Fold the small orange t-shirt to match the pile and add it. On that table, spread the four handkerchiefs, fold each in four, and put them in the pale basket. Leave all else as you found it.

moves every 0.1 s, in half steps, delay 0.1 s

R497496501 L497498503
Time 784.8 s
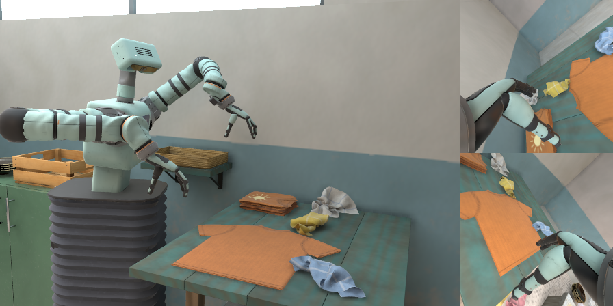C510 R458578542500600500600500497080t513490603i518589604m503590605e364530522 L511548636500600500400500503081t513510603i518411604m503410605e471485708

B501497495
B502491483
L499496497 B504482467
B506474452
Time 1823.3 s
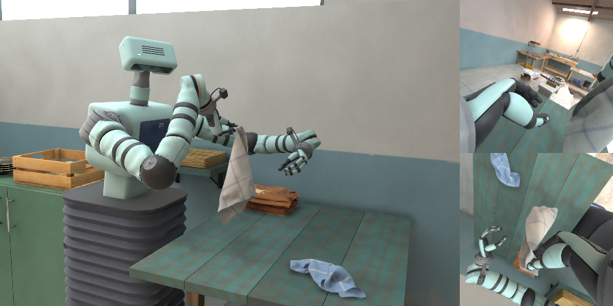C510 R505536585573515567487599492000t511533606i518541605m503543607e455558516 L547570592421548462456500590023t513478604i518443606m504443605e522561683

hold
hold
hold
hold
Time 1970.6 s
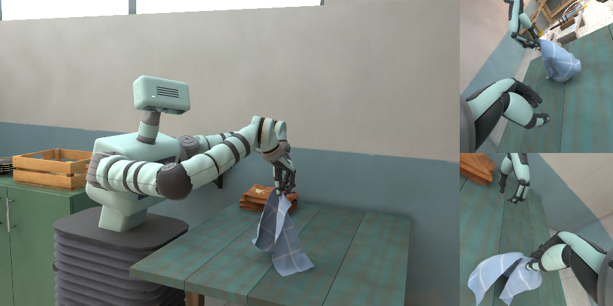C510 R540578553493600496590508543000t513532606i518541605m504543606e467561505 L548586600500600500461500592023t513479605i518443605m504443605e526557693

hold
R496494500 L496492500
R496480500e496480505 L496480500e497488497
R496462500498500499500e490456509 L495462502499500497500e493472497
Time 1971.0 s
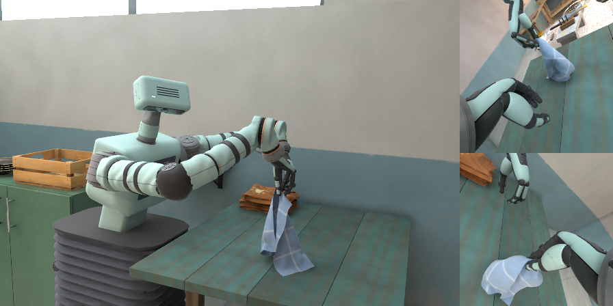C510 R540578552492600497590508543000t512532606i518540605m504543606e466559505 L548585600500600500461500592023t513479605i518443605m504443605e526555693

R493448502499500497500e489444513 L493448502e491464495
R492446503e490448515 L493446502e493462491
R496454500e492452516 L497454501e490462492
R499460497e493456517 L500460500e490464492
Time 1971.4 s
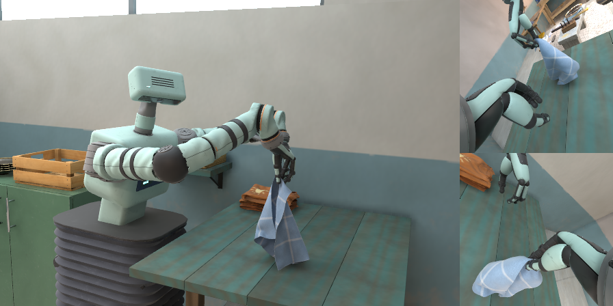C510 R539566553493600496590508543000t513532606i518541605m504543606e463546508 L547574601501600499461501592023t513479605i518443605m504443605e523546693

R501458498e493456517 L501458498e490462492
R498462499e493460517 L499462497e492462493
R498462499e493460517 L498460499e492464493
R498462499e495460517 L497462501e492464493
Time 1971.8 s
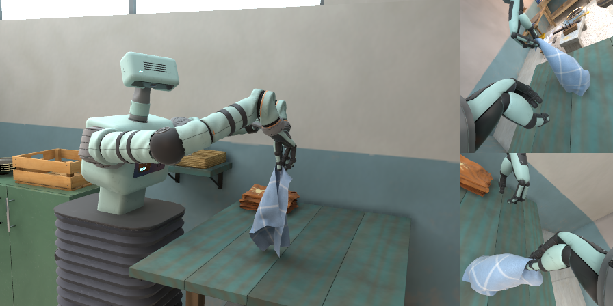C510 R540558553493600496590508543000t513532606i518541605m504543606e461536511 L548565600501600499462501592023t513479605i518443605m504443605e521537692

R498464499e497464518 L498466499e492466493
R500474500500500500500e495470517 L501474498502500501500e493472491
R501490498
R499500497
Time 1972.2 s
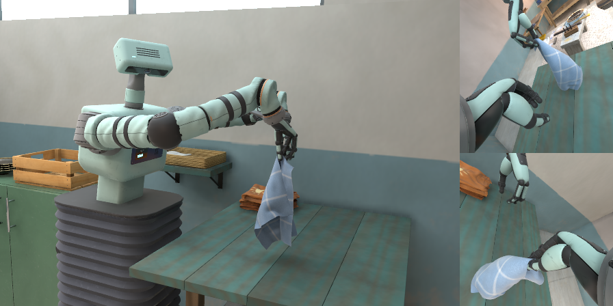C510 R540551553493600496590508543000t513532606i518541605m504543606e460529514 L548559600500600500462500592023t513479605i518443605m504443605e519530691

hold
R498492499500500500500
hold
hold
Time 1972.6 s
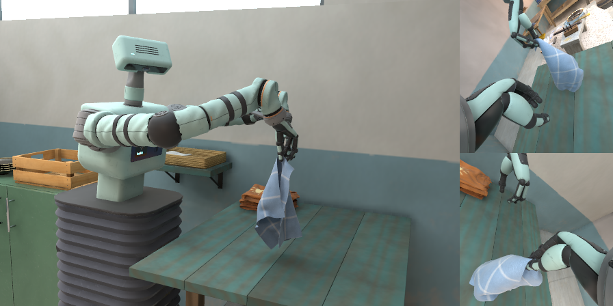C510 R541552552492600496590508543000t513532606i518541605m504543606e460530513 L548560600500600500462500592023t513479605i518443605m504443605e519531691

hold
hold
L498498499
hold
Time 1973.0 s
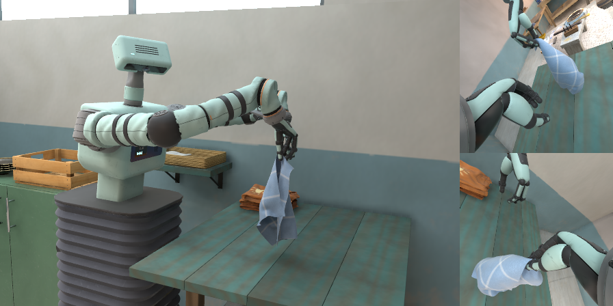C510 R540552552493600496590508543000t513532606i518541605m504543606e460530513 L548559600500600500462500592023t513479605i518443605m504443605e519531691

hold
R497496501
hold
hold
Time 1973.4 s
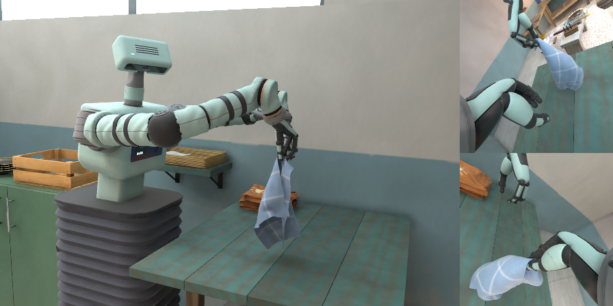C510 R540552552493600496590508543000t513532606i518541605m504543606e460530514 L548560600500600500462500592023t513479605i518443605m504443605e519531691

hold
L497496501499500502500
R495494502500502500500 L500498504496498505500
R491490507500504500500 L503502508492494510500
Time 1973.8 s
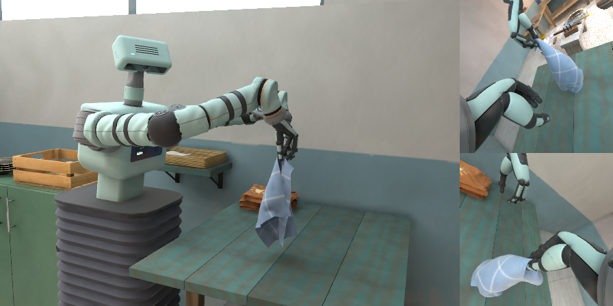C510 R540552553493600496590508543000t513532606i518541605m504543606e460529514 L548560601499600500461500592023t513479605i518443605m504443605e519531691

R489488513501506498500 L507506516487492516500
R487486516501508498500 L509508521486490520500
R487484516501510498500 L511508521485490522500
R487484516501510498500 L512510520483490521500
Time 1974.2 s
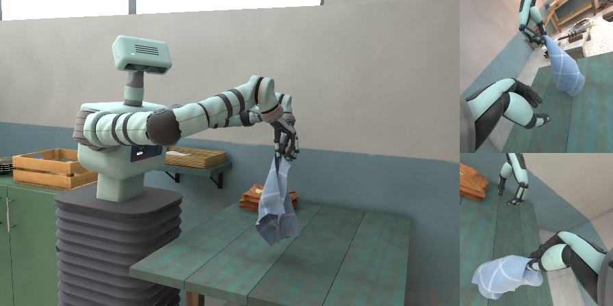C510 R538550555493600497592507538000t513532606i518541605m504543606e459527513 L550561604486599490455503589023t513479605i518443605m504443605e517535696

R487486516501508498500 L512510520483488521500
R487486516501508498500 L511510521484488524500
R487484516501510498500 L510510519482490523500
R487484516501510498500 L510510519483490521500
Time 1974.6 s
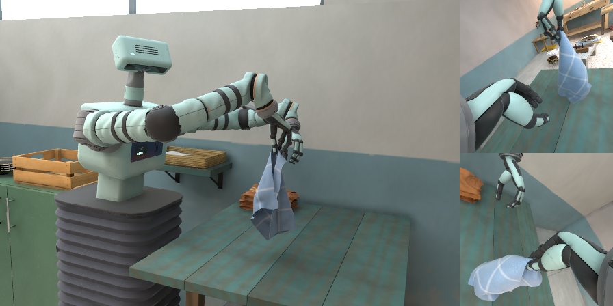C510 R536548559495600498595506531000t513532606i518541605m504543606e459525513 L553564608471592475447506584023t513479605i518443605m504443605e515539701

R487484516501508496500 L509510521485490522500
R487484516501508496500 L509512521485490522500
R488486515501508498500 L510512519483488521500
R488486515501508498500 L510512519483488521500
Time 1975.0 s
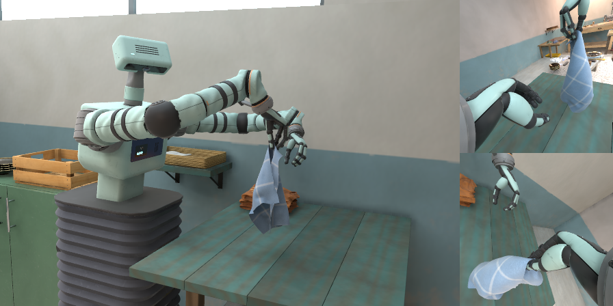C510 R534545563497600499597503525000t513532606i518541605m504543606e458522513 L555567612458582461439506579023t513479605i518443605m504443605e513544704

R487484516501510498500 L510510519485490522500
R485484516501510498500 L507512520485490522500
R486484514501508498500 L507512520483490521500
R488486515501508498500 L510512519482490523500
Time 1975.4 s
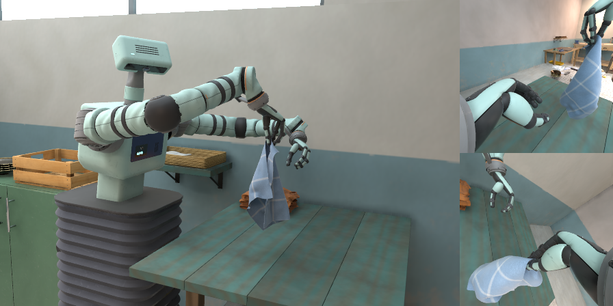C510 R532542567498600499598502518000t513532606i518541605m504543606e458519514 L557570616449568448432505573023t513479605i518443605m504443605e511550707

R487486516501508498500 L508512518484490524500
R487486516501508498500 L508512518485490522500e491536501
R489488511501508498500 L506508513487490516500e493538497
R491490507 L503506510491494512500e493528495
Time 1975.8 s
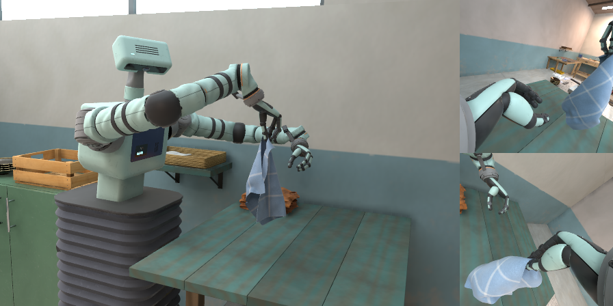C510 R530540570499600500599501512000t513532606i518541605m504543606e458516515 L560573620443552436426501567023t513479605i518443605m504443605e509556708

R492492503500502500500 L500502504495496507500e498516495
hold
hold
hold
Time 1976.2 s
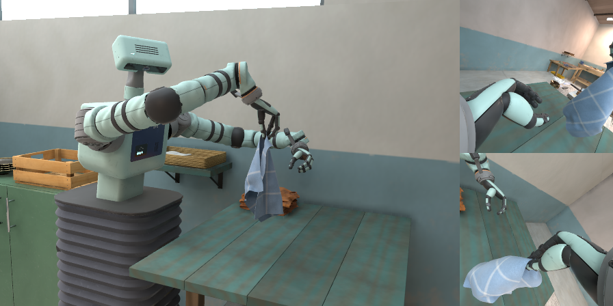C510 R529539571500600500600500510000t513532606i518541605m504543606e458515515 L560573621443547433424500565023t513479605i518443605m504443605e508558708

hold
hold
R498496499 L494496498
L493494495
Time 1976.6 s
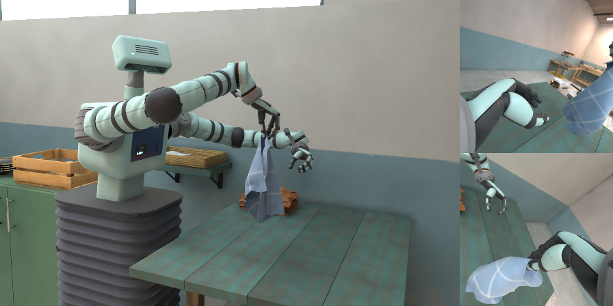C510 R530539571500600500600501510000t513532606i518541605m504543606e458515515 L560573621443547433424500565023t513479605i518443605m504443605e508558708

R498498499
hold
hold
hold
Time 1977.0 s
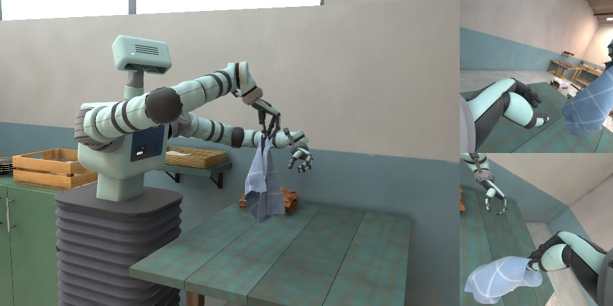C510 R530539571500600500600500510000t513532606i518541605m504543606e458515515 L560573620443547433424500565023t513479605i518443605m504443605e508558708

R496496499
hold
hold
hold
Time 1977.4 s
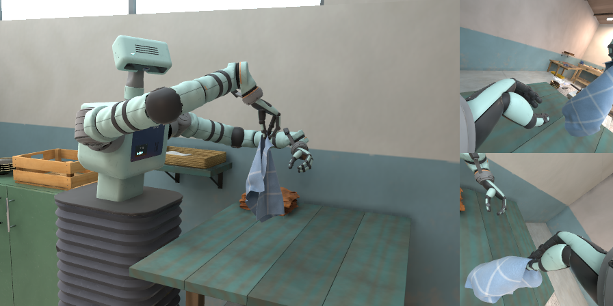C510 R530539571500600500600500510000t513532606i518541605m504543606e458515515 L560573620443547433424500565023t513479605i518443605m504443605e508558708

hold
hold
hold
hold
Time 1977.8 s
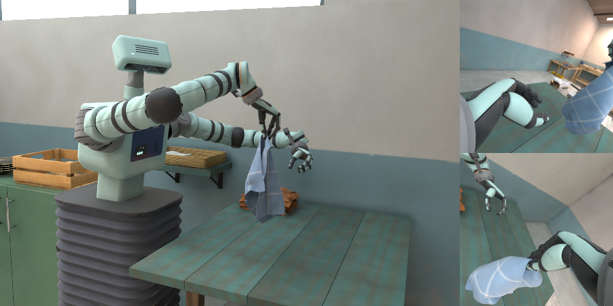C510 R530539571500600500600500510000t513532606i518541605m504543606e458515515 L560573620443547433424500565023t513479605i518443605m504443605e508558708

hold
hold
hold
hold
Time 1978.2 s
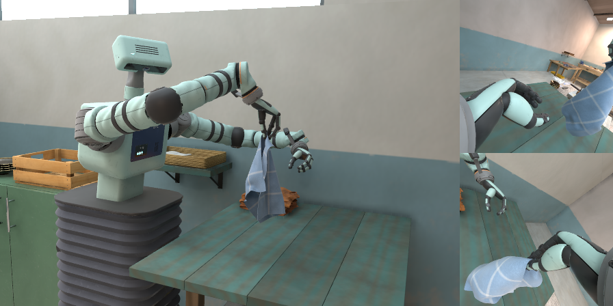C510 R530539571500600500600500510000t513532606i518541605m504543606e458515515 L560573620443547433424500565023t513479605i518443605m504443605e508558708

hold
hold
hold
R496496499501496498500 L497496497t500501500i500499500m500499500
R496496500501490498500 L497494492501502498500t500502500i500498500m500498500e504510489
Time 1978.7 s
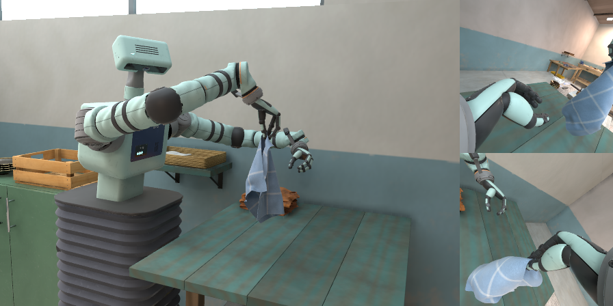C510 R530539571500600500599500510000t513532606i518541605m504543606e458515515 L560573620443547433424500565023t513479605i518443605m504443605e508558708

R494498500500482500500 L495492485499502497500e506514485
R494498500500478500500 L494490483e503512486
R493496502500476500500 L494488483498502499500
R491498501500474500500 L494490483
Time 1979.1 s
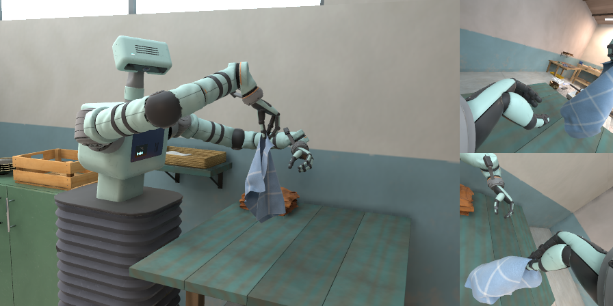C510 R529539572500600500597500524000t512532606i518541605m504543606e458518514 L560572617443548433425501566027t513480605i518441605m504441606e509560705

R491498501500476500500 L494492483499502497500
R494498500500476500500 L494490483
R493496502502476501500 L494488483498500499500
R493496502502476501500 L494488483498502499500
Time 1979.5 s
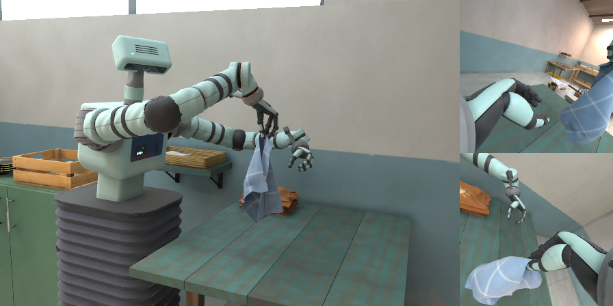C510 R528539572500600500590500543000t512532606i518541605m504543606e458522513 L559570614442547434426503567027t513480605i518441605m504441606e510560703

R493496502500476500500 L494490483499502497500
R492498499500476500500 L494490483
R492498499500476500500 L494488483498500499500
R493498502500476500500 L494490483496502499500
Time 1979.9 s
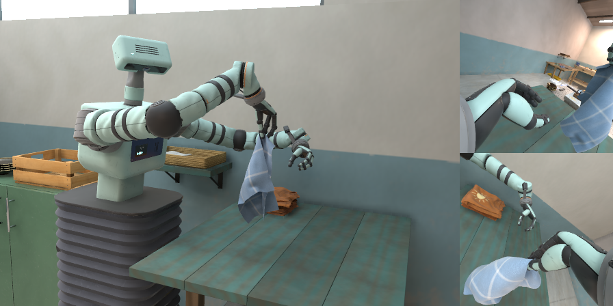C510 R527539572500600500581500559000t512532606i518540605m504543606e459524513 L558569610442547434426504567027t513480605i518441605m504441606e511560701

R493496502500476500500 L494490483
R493496502500476500500 L494490483499502497500
R493498502500474500500 L494490483
R492498499500474500500 L494490483
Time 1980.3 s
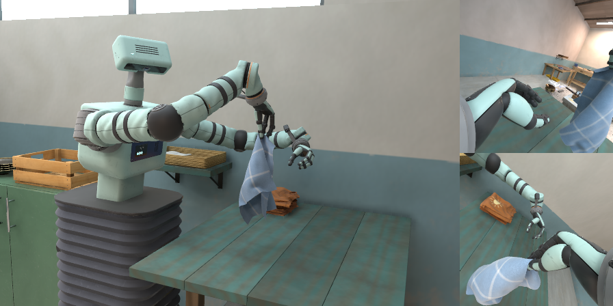C510 R527539573500600500568500573000t512532606i518540605m504543606e460526514 L558567606441547434427506569027t513480605i518441605m504441606e512561699

R492498499500476500500 L494490483498502499500
R493496502500476500500 L494490483497502497500
R493496502500476500500 L494490483
R491498501500476500500 L494488483
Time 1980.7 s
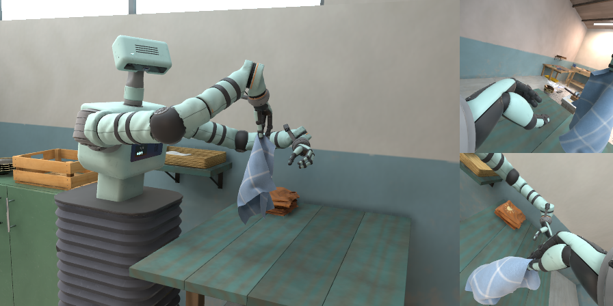C510 R526539573500600500553500585000t511532606i518540605m504543606e462528516 L557566602441547434428508569027t513480605i518441605m504441606e513561697

R493498502500476500500 L494488483498502499500
R493496502500476500500 L494490483
R493496502500476500500 L496490483499502497500
R493496502500476500500 L494490483
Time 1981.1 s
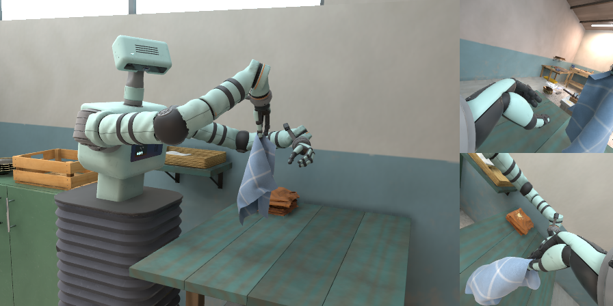C510 R525539574500600500536500593000t511532606i518540605m504543606e464528519 L557564599441547434429509570027t513480605i518441605m504441606e514561694

R492498499500476500500 L494490483499500497500
R492498499500476500500 L494490483
R493498502500476500500 L494490483498502499500
R493496502500476500500 L494490483
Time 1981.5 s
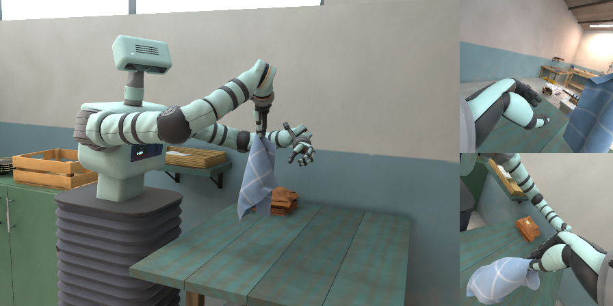C510 R524539574500600500517500598000t511532606i518540605m504543606e465528522 L556563595441547434430510570027t513480605i518441605m504441606e515560691

R494496500500482500500 L494490487498502499500
R494498500500488500500 L495492492499500497500
R496498500499492497500 L496494494
R496496500
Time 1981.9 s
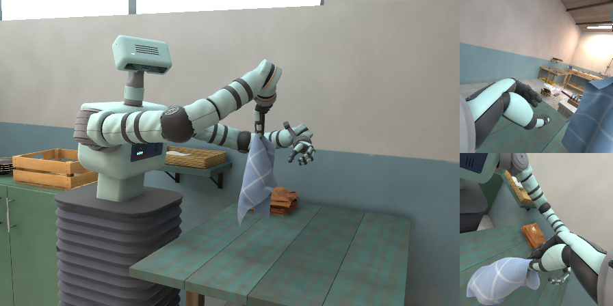C510 R523539574500600500505500600000t511532606i518540605m504543606e466528524 L556562592441547434430512571027t513480605i518441605m504441606e516560690

R496496500500500500500
hold
hold
hold
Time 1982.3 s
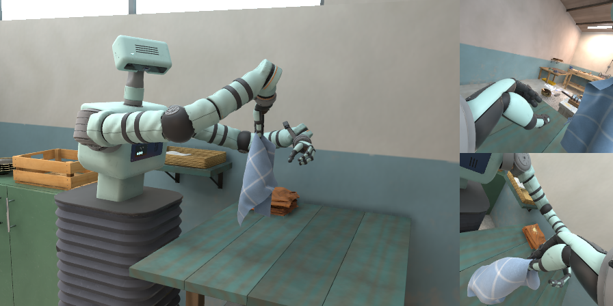C510 R523539574500600500504500600000t511532606i518540605m504543606e466528524 L556562592441547434430512571027t513480605i518441605m504441606e516560690

hold
hold
hold
hold
hold
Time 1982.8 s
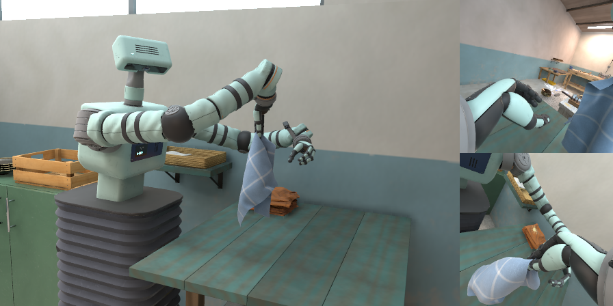C510 R523539574500600500504500600000t511532606i518540605m504543606e466528524 L556562592441547434430512571027t513480605i518441605m504441606e516560690

hold
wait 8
L488502491497498501500t500498500m500501500
L479510481495494502500t500494499i500503499m500502499
L473516470494490504500t500498500i500502500m500502500
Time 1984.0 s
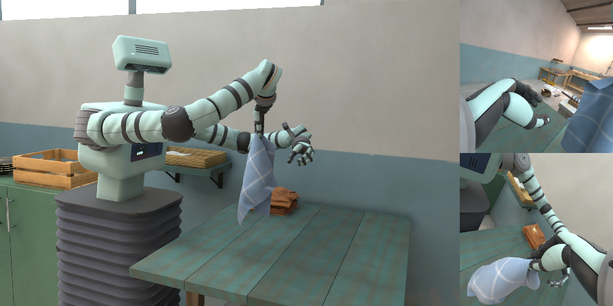C510 R523539574500600500504500600000t511532606i518540605m504543606e466528524 L554563590442545432429513569024t513478604i518442605m504442605e515562690

L465522463492488505500m500501500
L462524459490488505500
L461526461492488505500
L461526461492488505500
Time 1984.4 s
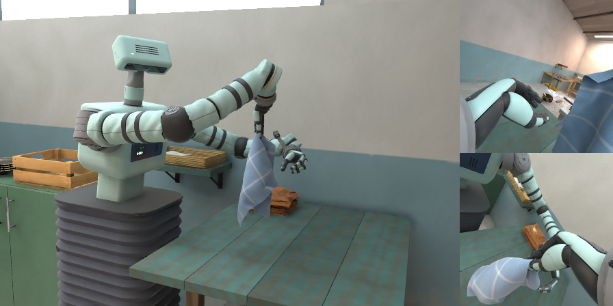C510 R523539574500600500504500600000t511532606i518540605m504543606e466528524 L547569582447538424422514561023t513478605i518443605m504443605e513568690

L463524462492488505500e497516492
L469518469492490503500e499508491
L479512477495492502500
L487506489
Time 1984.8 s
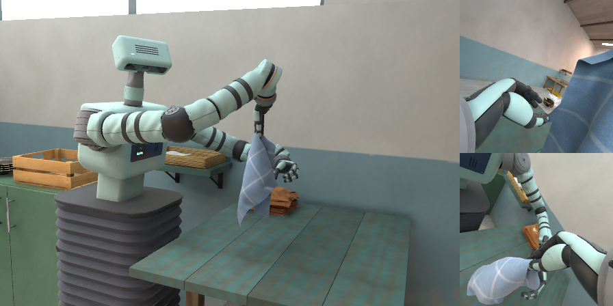C510 R523539574500600500504500600000t511532606i518540605m504543606e466528524 L541573574452532418417515554023t513478605i518443605m504443605e512570690

R496498499 L493500497
L496496499500500500500
hold
hold
hold
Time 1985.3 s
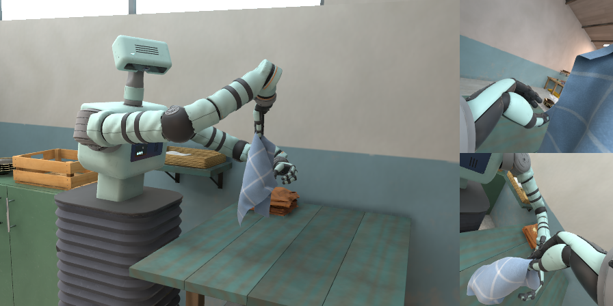C510 R523539574500600500504500600000t511532606i518540605m504543606e466528524 L540574574452532418417514554023t513478605i518443605m504443605e512570689

L495498496
L495500492
L495502485
L494504483
L493502484
